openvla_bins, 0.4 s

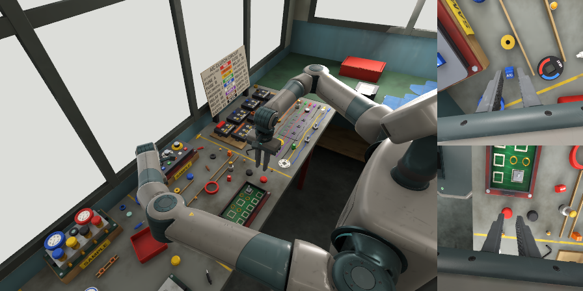R 186 89 1046, 7 73 68, -78 -39 49, 24. L -246 215 1072, 7 72 69, 58 53 -62, 30. Camera 907, -7 -72 -69

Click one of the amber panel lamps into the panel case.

159 119 163 128 126 125 49 128 128 128 128 128 128 59
